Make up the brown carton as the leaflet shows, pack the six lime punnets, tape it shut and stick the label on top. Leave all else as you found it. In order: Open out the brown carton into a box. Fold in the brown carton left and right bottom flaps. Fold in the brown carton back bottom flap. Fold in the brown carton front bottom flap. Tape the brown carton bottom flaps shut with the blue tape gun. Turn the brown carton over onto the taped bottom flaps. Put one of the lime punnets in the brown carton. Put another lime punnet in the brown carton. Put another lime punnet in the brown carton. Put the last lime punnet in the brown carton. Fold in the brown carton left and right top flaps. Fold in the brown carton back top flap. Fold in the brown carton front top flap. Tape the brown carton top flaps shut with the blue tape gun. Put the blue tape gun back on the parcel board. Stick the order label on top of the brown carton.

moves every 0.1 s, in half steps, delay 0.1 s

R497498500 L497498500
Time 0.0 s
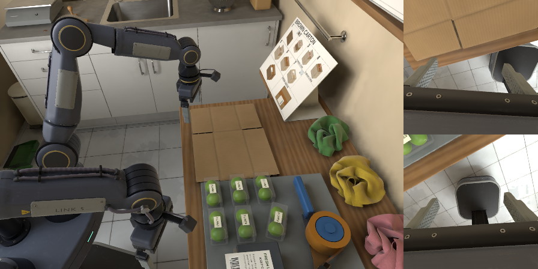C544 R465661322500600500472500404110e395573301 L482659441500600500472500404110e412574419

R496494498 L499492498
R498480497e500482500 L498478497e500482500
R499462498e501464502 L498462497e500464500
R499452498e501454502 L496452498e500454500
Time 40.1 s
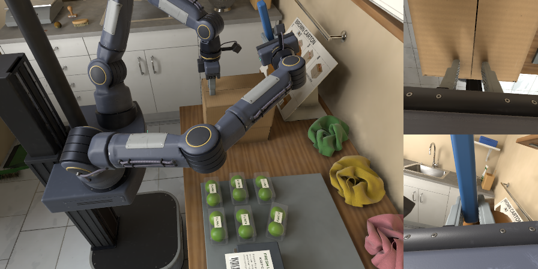C544 R546600464491500600593465508022e492617356 L500647454500600500509500400037e437560491

R453498499497498515500
R449500497498498517500
R451506496498498514500
R449508494497500510500
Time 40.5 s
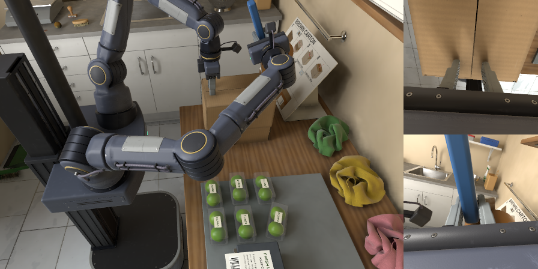C544 R537598464490499600595472509023e490615349 L500647454501600500509500400037e437560491

R447508494498500507500
R445508495
R465508497
hold
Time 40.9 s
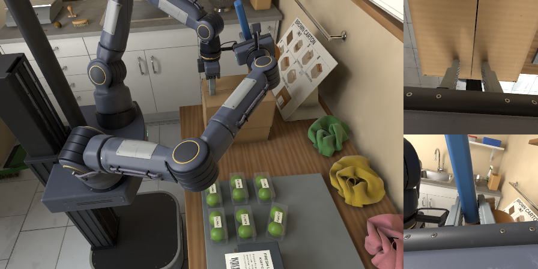C544 R526598463490500600596474509023e487614342 L500647454501600500509500400037e437560491

hold
hold
R479508499499500508500 L502500512493500501484
R456508496497500512500 L504482525487498500464
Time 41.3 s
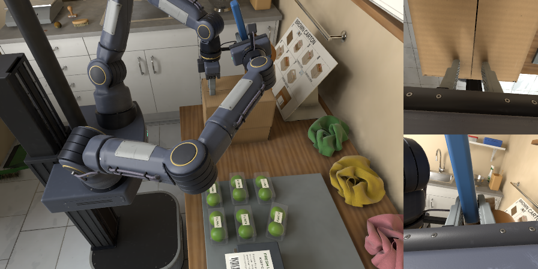C544 R526598462490499600596474509023e486613341 L500647454500600500509500400037e437560492

R443510496496500508500 L506476546476498496500
R439510495499500498500 L503480562466500496500
R428514493500500487500 L504492566462500497500
R415518493501498479500 L507502553462500497500
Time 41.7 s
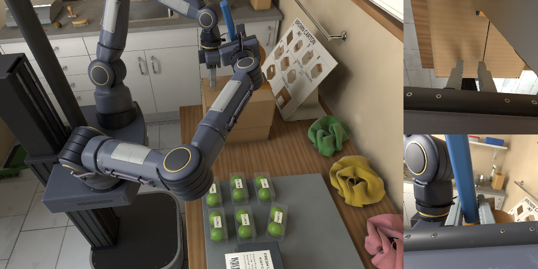C544 R515598461491499600596475509023e482612334 L502643464502598481509481402010e430560501

R397524490502498468500 L506510531463500496500
R386528488503498465500 L506514511471500495500
R379534486503500462500 L503520500483500498500
R378538487503500462500 L499522498
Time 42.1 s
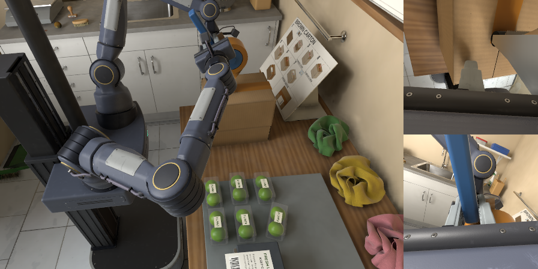C544 R494601459491499600586450508023e477614326 L503645470504591459509459409000e430561506

R379544489503498462500 L497518500
R386546488501498463500
R392548489503498465500
R399544491502498468500
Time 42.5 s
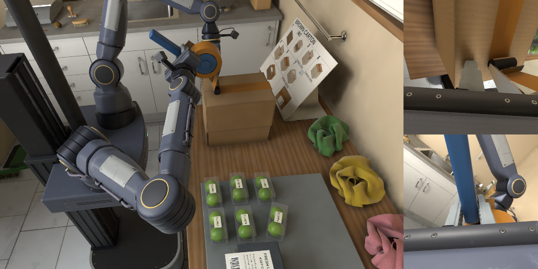C544 R470610457491500600566425506023e473616320 L503646470504590457508457410000e430562507

R415532493502498473500
R434522494501500479500
R445528495501500479500
R451544496501500476500
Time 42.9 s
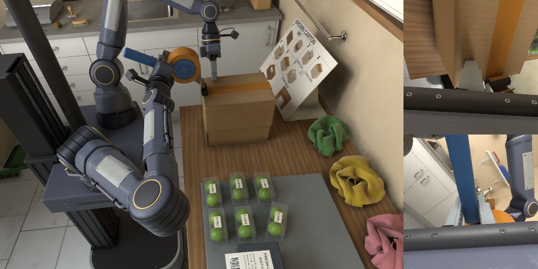C544 R454616455491500600550414505022e471612320 L503646470504590457508457410000e430562507

R466552499503498475500
R482550499503498478500
R500530500
R511510501
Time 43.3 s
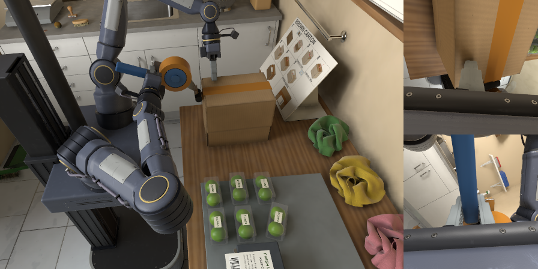C544 R449626455490500599537407503022e475617322 L503646470504590457508457410000e430562507

R511500501
hold
hold
hold
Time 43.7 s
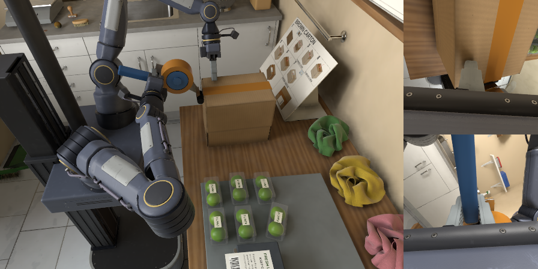C544 R450627455489500599538408504022e475618321 L503646470505590457508457410000e430562507

R497500502502502486500
R494506502502502480500
R496514501
R501522502
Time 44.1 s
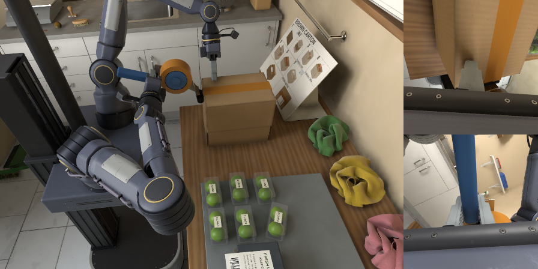C544 R449629455490500600532405503022e475617322 L503646470505590457508457410000e430562507

R504526502
R504526502501500494500
R504526502
R506520501500500497500e504530499
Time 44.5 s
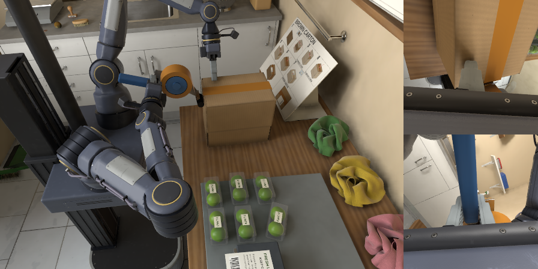C544 R449635455490500599532405503022e477623323 L503646470505590457508457410000e430562507

R514494502499500511500e496514495
R522464503497500528500e490492490
R535448505496502539500e488482489
R544444504495502542500e487488487
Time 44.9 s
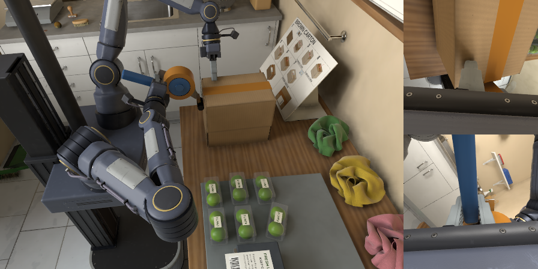C544 R453630456490501600549413505022e476623322 L503646470504590457509457410000e430562507

R552446505496500544500e491494492
R552450505500500541500
R549462504499500534500
R542472505499500524500
